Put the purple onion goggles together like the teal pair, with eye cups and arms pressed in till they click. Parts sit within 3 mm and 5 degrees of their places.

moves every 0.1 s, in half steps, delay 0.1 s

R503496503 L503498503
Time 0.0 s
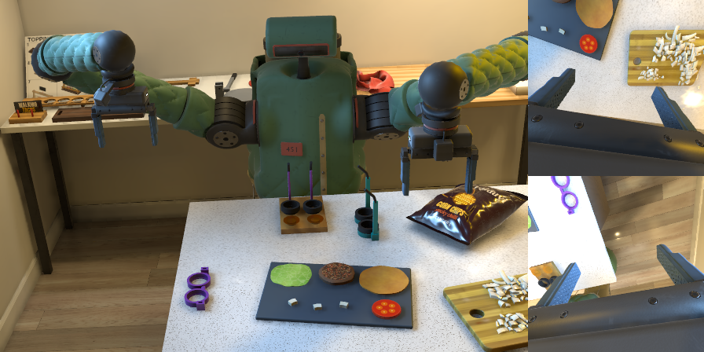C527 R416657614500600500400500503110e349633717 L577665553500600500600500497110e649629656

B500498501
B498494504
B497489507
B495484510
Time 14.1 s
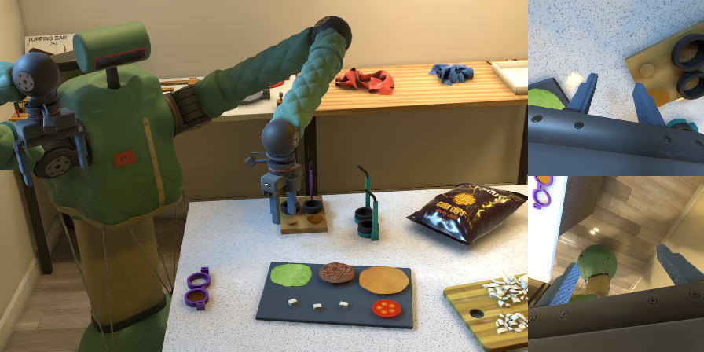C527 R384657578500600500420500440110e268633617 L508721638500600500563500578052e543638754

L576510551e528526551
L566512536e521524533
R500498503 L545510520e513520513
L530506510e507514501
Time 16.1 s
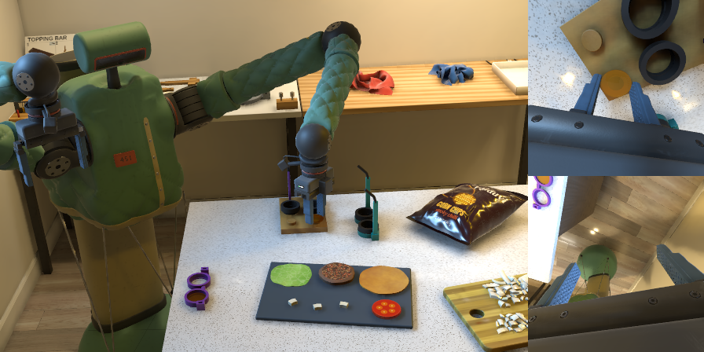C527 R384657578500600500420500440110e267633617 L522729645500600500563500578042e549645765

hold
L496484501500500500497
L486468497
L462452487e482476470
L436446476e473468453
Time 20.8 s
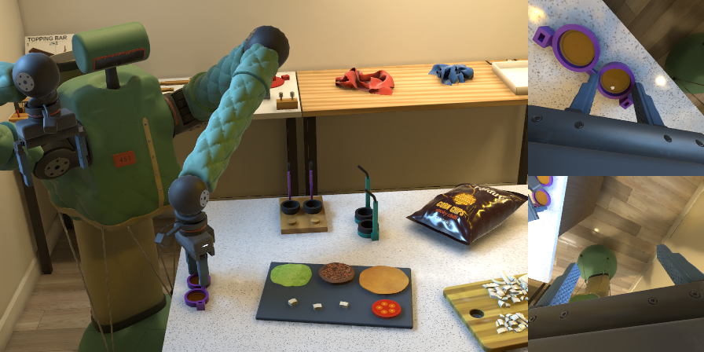C527 R384657578500600500420500440110e268633617 L450732588500600500449500586049e495627697

L504462510
L518444535
L534442562500500500512
L548454582501500496500e529466555
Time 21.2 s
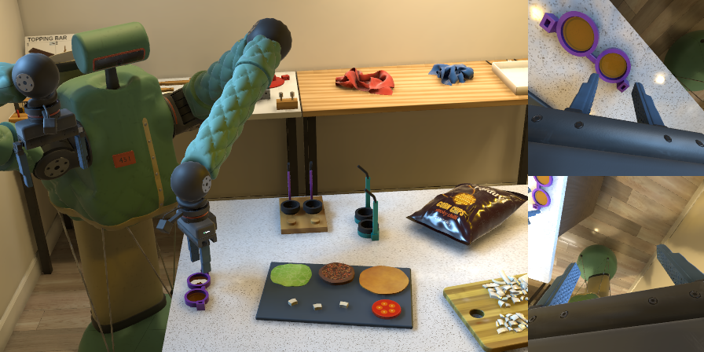C527 R384657578500600500420500439110e268633617 L454723594500600499449501586049e499621705

L555472595506500492500e522466557
L555486598507500490500e524474555
L556496599507500490500e529480555
L558498601507500490500e537486560
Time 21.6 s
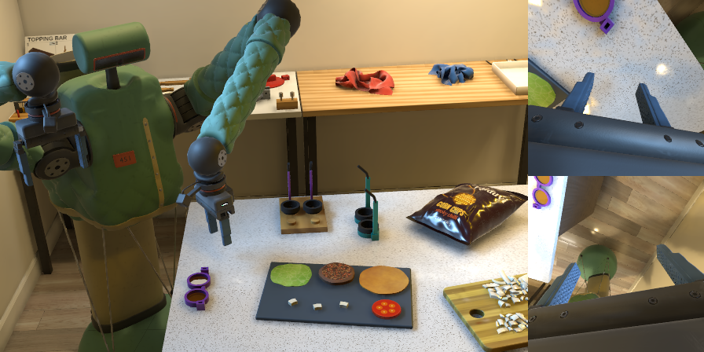C527 R384657578500600500420500440110e268633617 L466719615507600503449501586061e505612722

L559498602506500492500e561510561
L559498599506500492500e566520561
L563500598507500490500e572532561
L566500592507498490500
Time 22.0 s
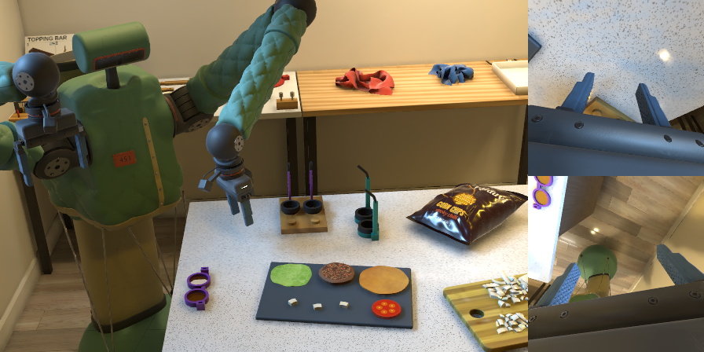C527 R384657578500600500420500439110e268633617 L479719637514599507449501586061e519614739

L570502591507498493500e562534565
L573504585504500496500e570546571
L577508578e577564575
L573508557501500499500e568568560
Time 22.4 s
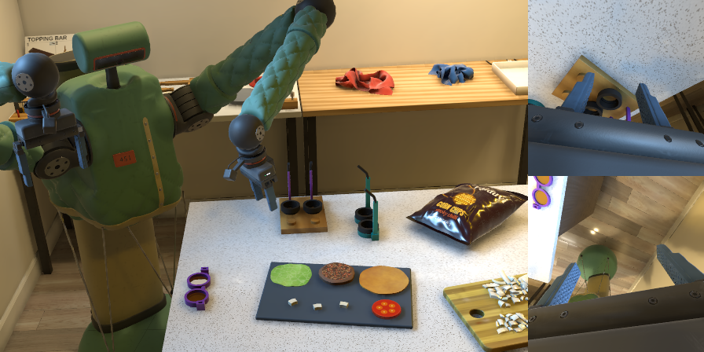C527 R384657578500600500420500440110e268633617 L497721657517598510449500586061e534622759

L566508538
L545506523
L525502511
L511500506
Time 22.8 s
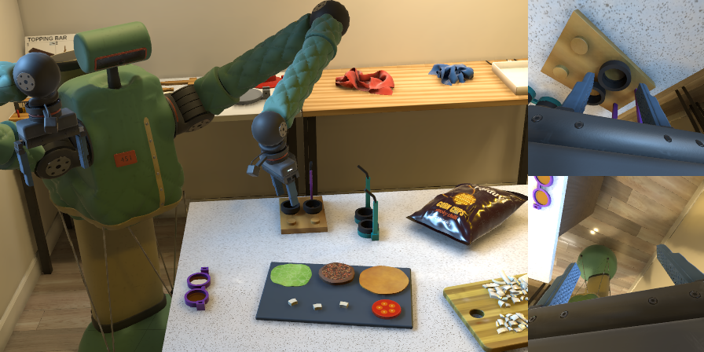C527 R384657578500600500420500440110e267634617 L505722661518598511449500586061e541629767

L504498504
hold
hold
L501512501
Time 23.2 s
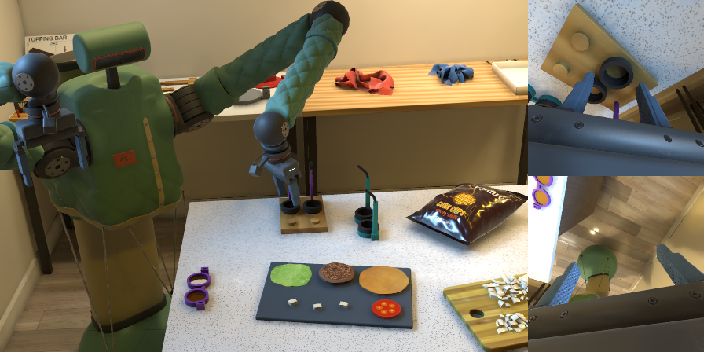C527 R384657578500600500420500439110e268633617 L506722661518598511449500586061e541629768

L501524501
L500526503
L499520501e514526486
L500512503e511524486
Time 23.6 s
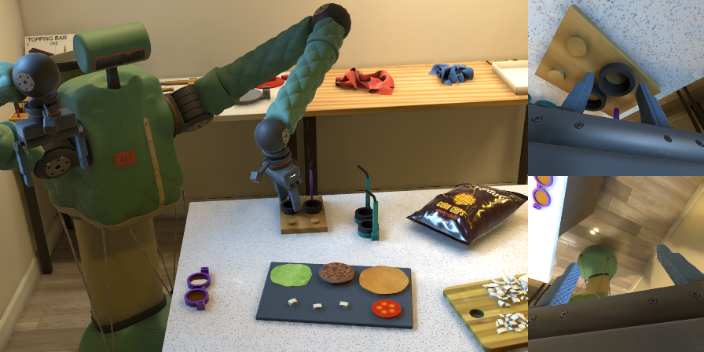C527 R384657578500600500420500439110e268633617 L506728661518598511449500586061e543633766

Le506512489
hold
L500496503500500500478
hold
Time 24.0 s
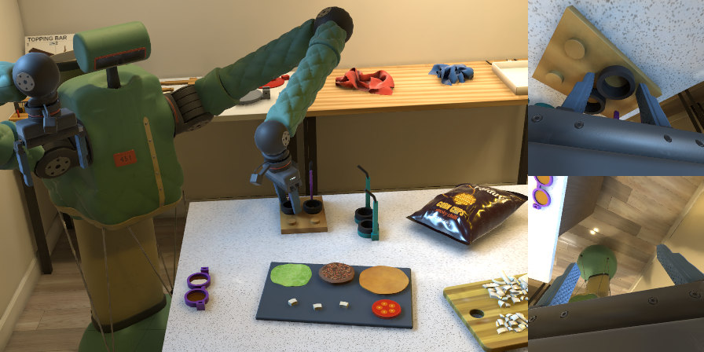C527 R384657578500600500420500439110e267633617 L506728661518598511449500586061e544634766

hold
hold
L500498503
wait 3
L500484494
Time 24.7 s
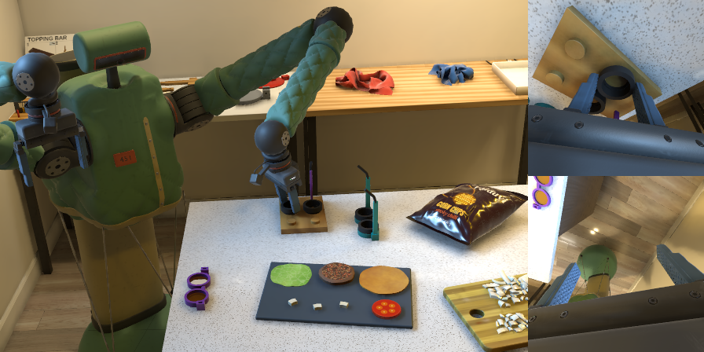C527 R384657578500600500420500440110e268633617 L506728661518598511449500586050e543634766

L499470482
L492468452
L482470419
L471476405e462492399
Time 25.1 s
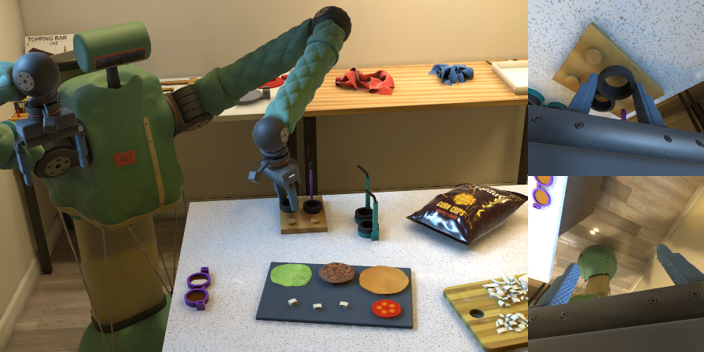C527 R384657578500600500420500440110e267633617 L504722650518598511449499586050e540632756

L461480404497498500500e458492401
L457484414497492500500e458498404
L458488429499482499500e459502411
L459490439499472499500e459502416
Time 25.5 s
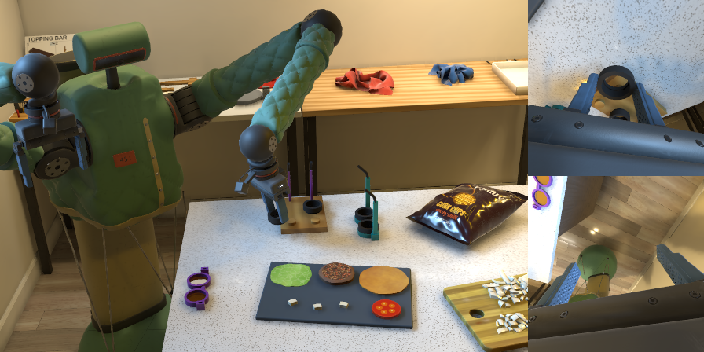C527 R384657578500600500420500439110e268633617 L495719630517598512443500582050e531629737

L461492443499466501500e458504421
L459494445499464501500
L454496439500462500500
L449496435499462499500
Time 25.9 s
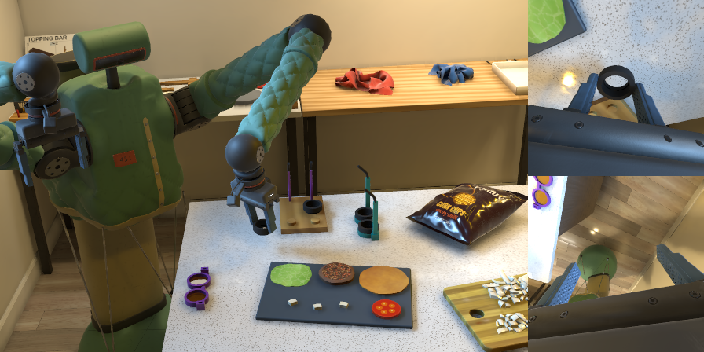C527 R384657578500600500420500440110e268633617 L486719616513598517422500563050e521629722

L445496430499464499500e441512415
L438496426500464500500e434516411
L435496423499464501500e430524409
L431498419497464500500
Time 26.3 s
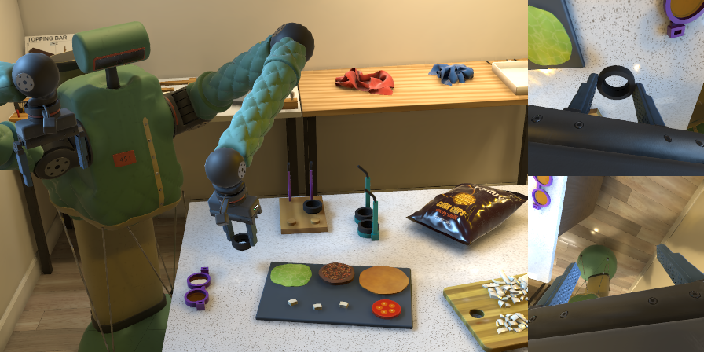C527 R384657578500600500420500440110e268633617 L472718599508598520408500539050e508630705

L432496421499464499500
L432496423500464500500
L439500430499464501500
L451504442497468500500e435536435
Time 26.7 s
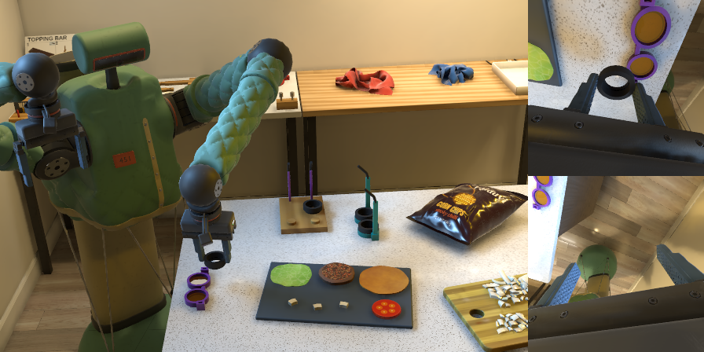C527 R384657578500600500420500440110e268633617 L458718582502598521401500512050e493636689

L461508455499472499500
L469520466499484499500
L477534474
L489530489
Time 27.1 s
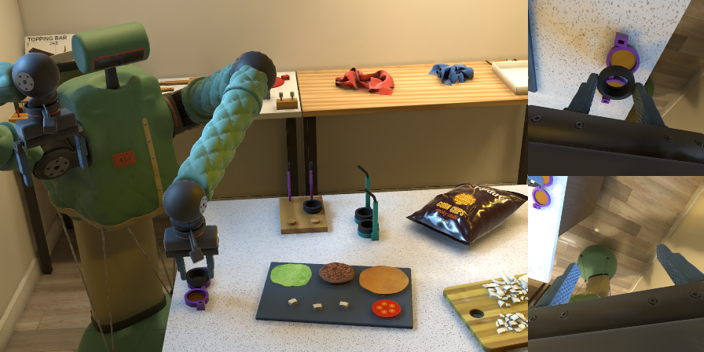C527 R384657578500600500420500440110e268633617 L451724572500598521400501499050e485641681

L499518499
L500508503
L499504504
hold
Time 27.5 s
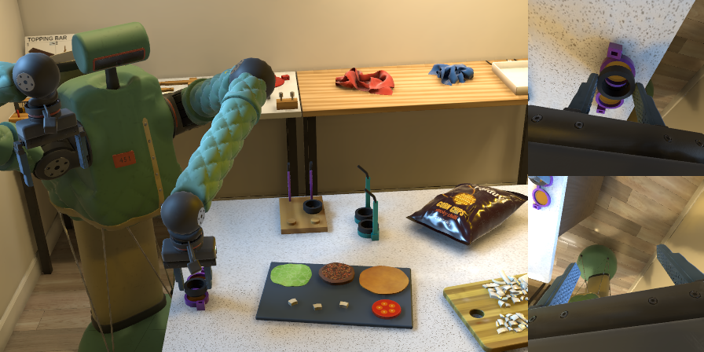C527 R384657578500600500420500440110e268633617 L450727572500598521400501499050e485643680

hold
hold
hold
hold
L503500503
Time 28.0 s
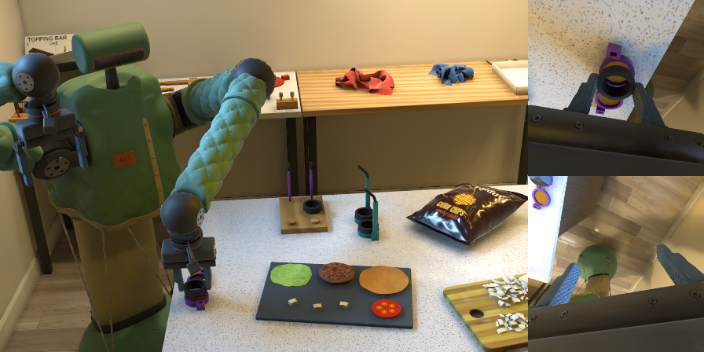C527 R384657578500600500420500440110e268633617 L450727572500598521400501499050e485643680

L503504503
L501508501
L500508503
L500508503
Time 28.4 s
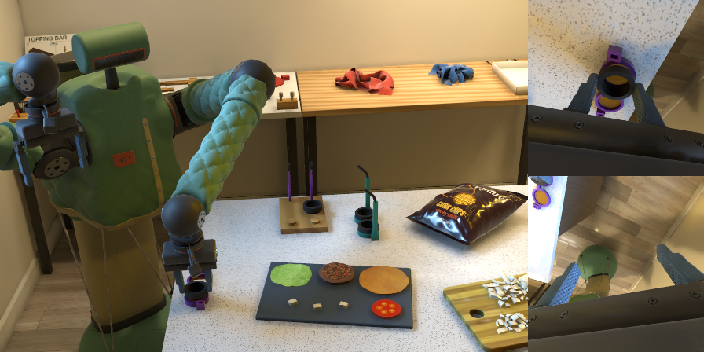C527 R384657578500600500420500440110e268633617 L450729572500598521400501499050e485644680

L500508503
L500508503
L501508504
L501512504
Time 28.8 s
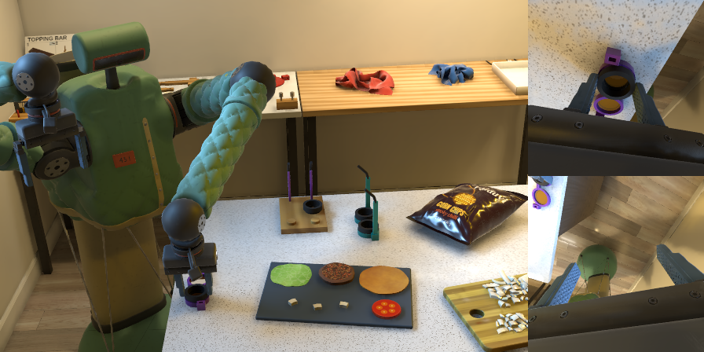C527 R384657578500600500420500440110e268633617 L450731571500598521400500499050e485645679

L501516504500500500500
L501520504
L501526504
L500530503
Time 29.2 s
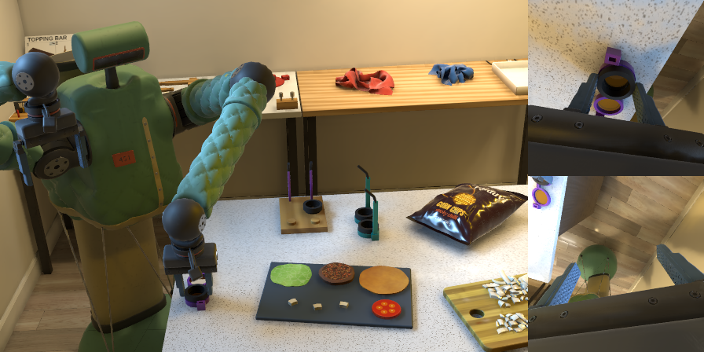C527 R384657578500600500420500440110e268633617 L451731571500598521400500499050e485646679

L501498501
L500496503
hold
hold
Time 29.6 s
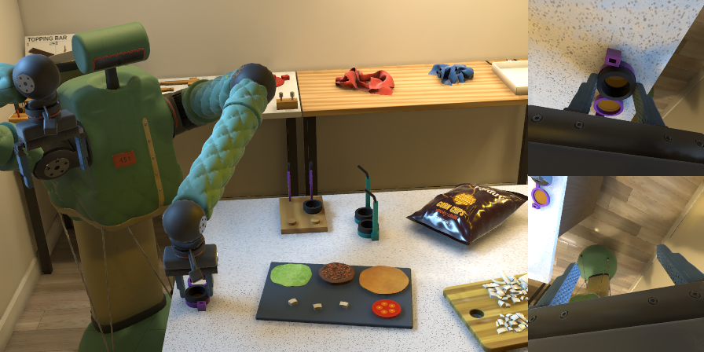C527 R384657578500600500420500440110e268633617 L451731571500598521400500499050e485646679

hold
hold
hold
L501496504500500500510
L501496504500500500508
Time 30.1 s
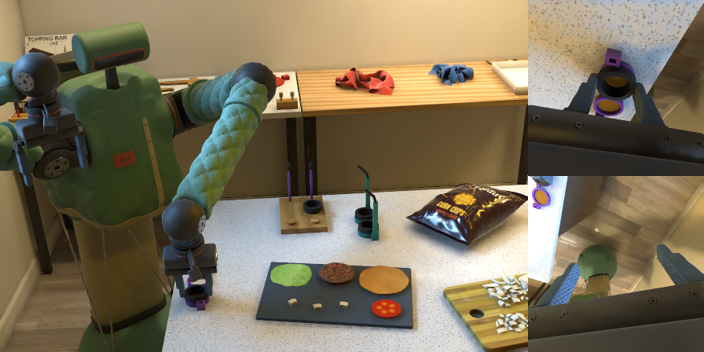C527 R384657578500600500420500440110e268633617 L451731571500598521400500499050e486645679

hold
hold
L500494503
L500480503
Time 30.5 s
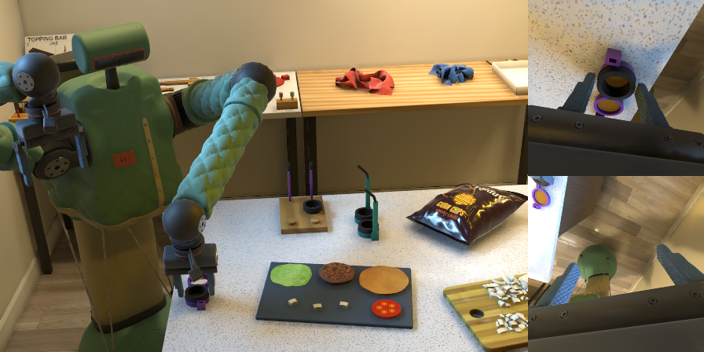C527 R384657578500600500420500440110e268633617 L451731572500598521400500499058e486645679

L503462508
L518448533
L537446560499500501503
L553458579e554464554
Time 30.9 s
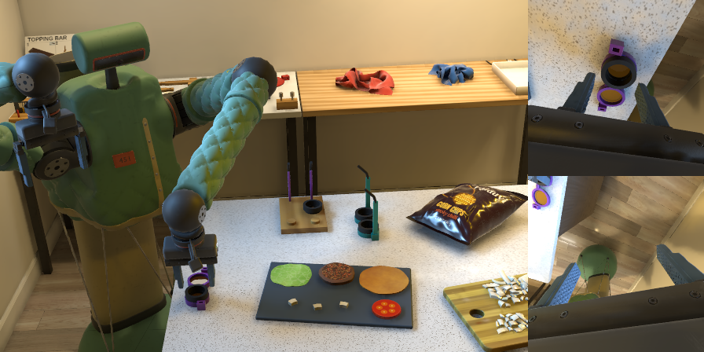C527 R384657578500600500420500439110e268633617 L453723576500598521400500499058e491638687

L558478589
L559490594
L559496594
L558498592e555486558
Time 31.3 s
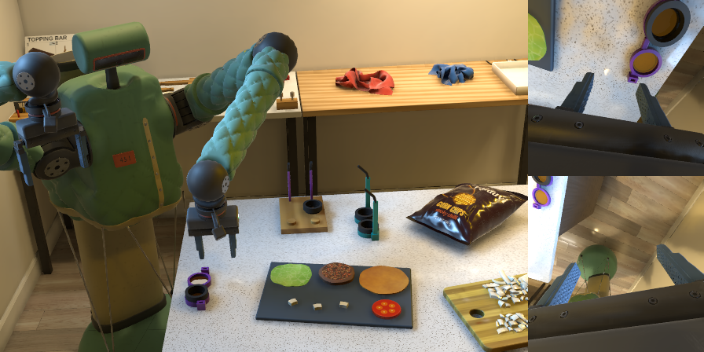C527 R384657578500600500420500440110e268633617 L466719595500598520400500499061e506630704

L560496592e551484562
L559496594
L558496592
L560498592
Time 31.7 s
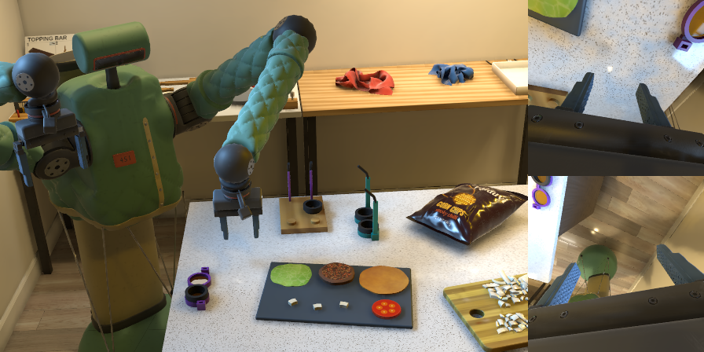C527 R384657578500600500420500440110e268633617 L478719615500598520400500499061e518625722

L562498594e548498571
R500498503 L563498592e544498572
L565498591e559522577
L568502588e569546578
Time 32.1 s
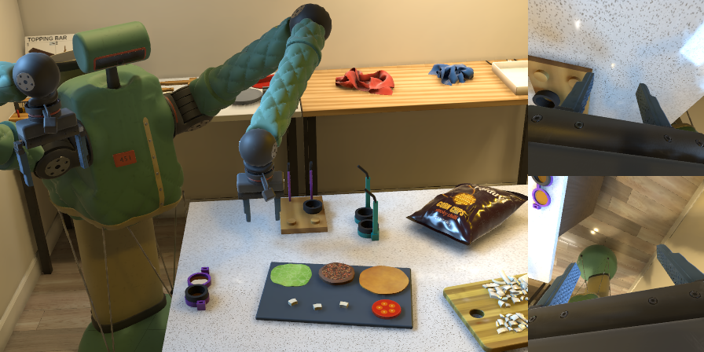C527 R384657578500600500420500439110e268633617 L492719635500598520400500499061e530625742

L572504584
L576504577
L578504570e553554568
L575506555e549560555
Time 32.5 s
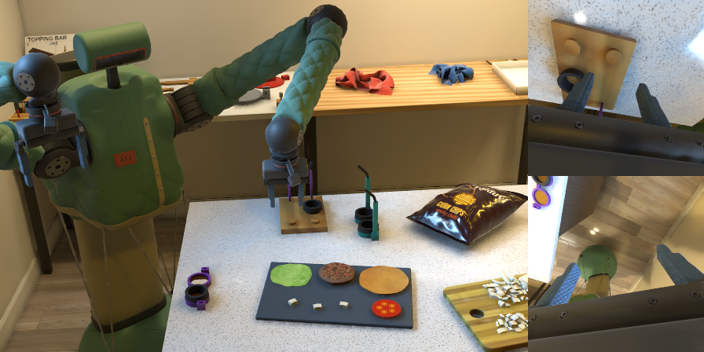C527 R384657578500600500420500439110e267633617 L508720653500598520400500499061e543634763

L565508537
L544504521501498499500
L527504513
L514500506
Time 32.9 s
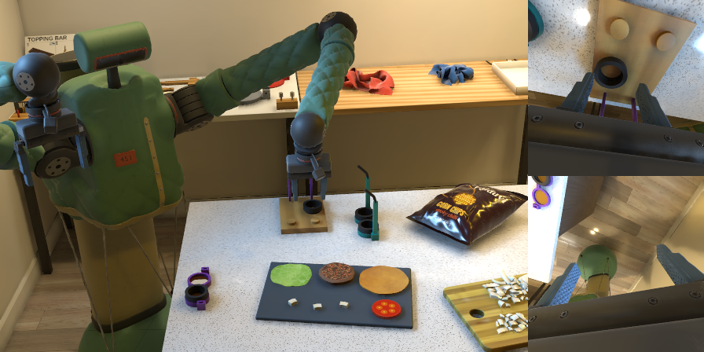C527 R384657578500600500420500440110e267634617 L520722660499598521400500498061e547639770

hold
hold
hold
L497512503
L497524503
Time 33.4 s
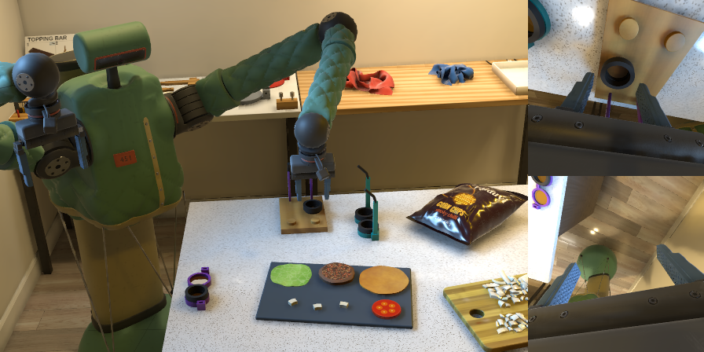C527 R384657578500600500420500439110e267633617 L521723660500598521400500498061e547639770

L497528503
L500520503
L500510503
hold
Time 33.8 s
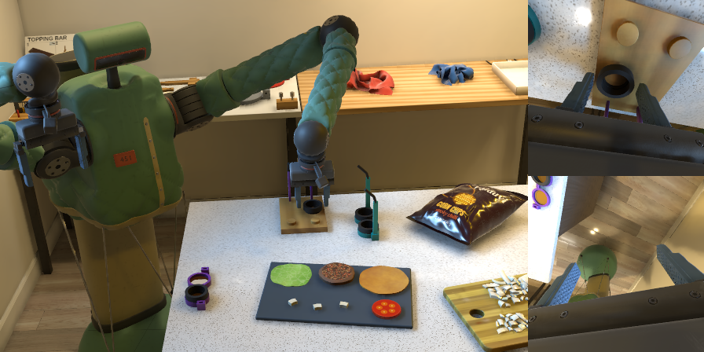C527 R384657578500600500420500439110e267633617 L521728660500598521400500498061e548641769

L499498504
L500498503499502501478
hold
L500498503500500500500
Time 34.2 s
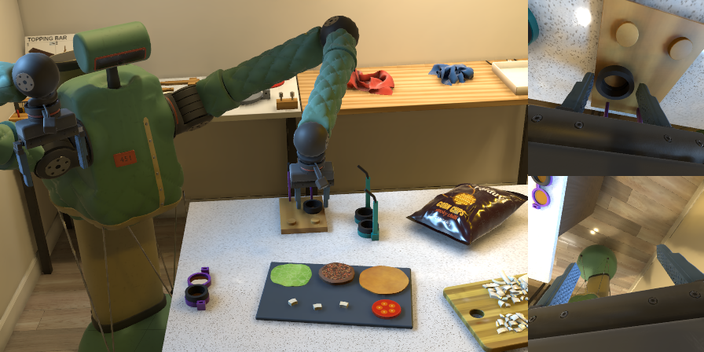C527 R384657578500600500420500440110e267633617 L521728660499598520400500499051e548642769

hold
hold
hold
L501484499
L499472487e490488476
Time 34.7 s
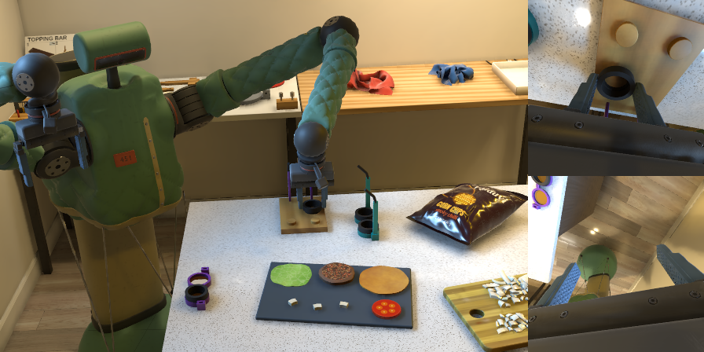C527 R384657578500600500420500440110e267634617 L521728660500598521400500499051e548641769

L490468456
L482470428
L465474414
L451480414e464492401
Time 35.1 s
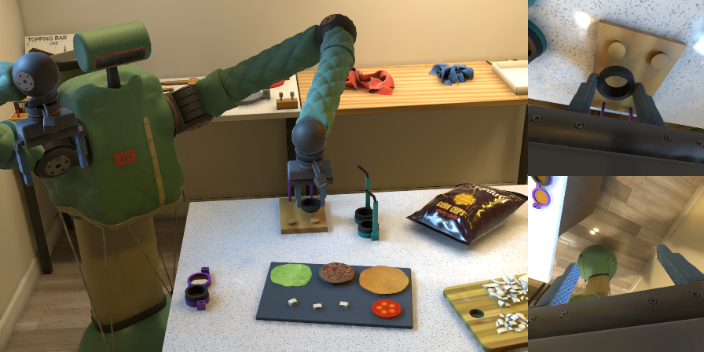C527 R384657578500600500420500440110e267633617 L518722648499598521400500498051e543638755

L440484422e459492402
L432484426e459496405
L428488430e458502406
L425494433e455504409
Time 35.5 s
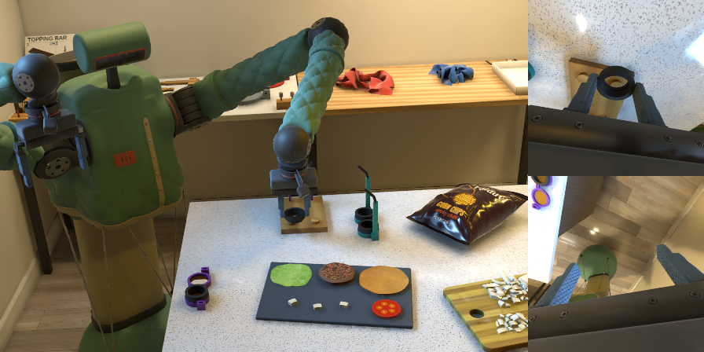C527 R384657578500600500420500439110e267633617 L504719630500598521400500499051e534635737

L424496435e452506409
L420494436e449508412
L421496440e451512416
L417496442e447514415
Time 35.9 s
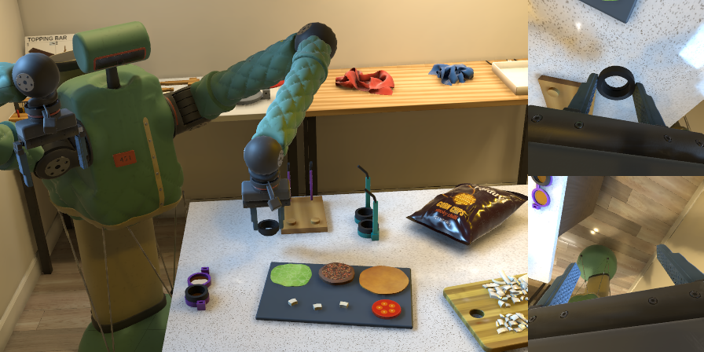C527 R384657578500600500420500440110e268633617 L487718615500598521400500499051e524634720

L418496443e444514418
L417498442e440518419
L420498442e438520421
L418500443e434522422
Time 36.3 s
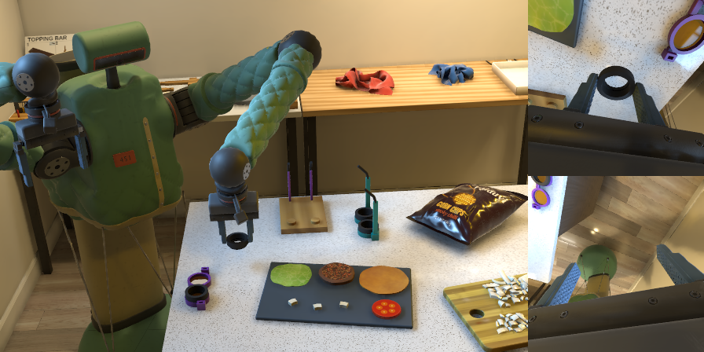C527 R384657578500600500420500440110e268633617 L469718601500598521400500499051e511636704

L422504447
L429514452
L451526467
L476534484
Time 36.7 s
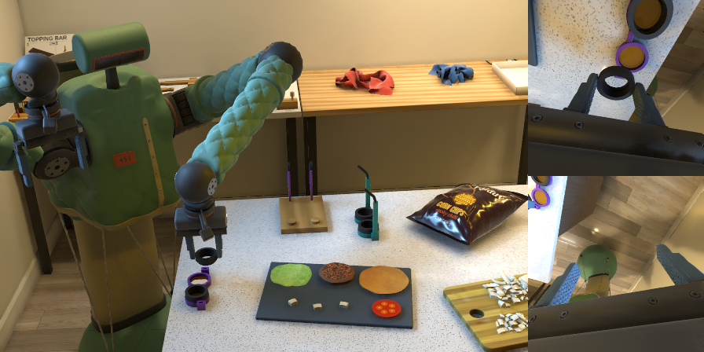C527 R384657578500600500420500440110e268633617 L452721589500598521400500499051e500640692

L493526496
L500514503
L501508504
L500504503
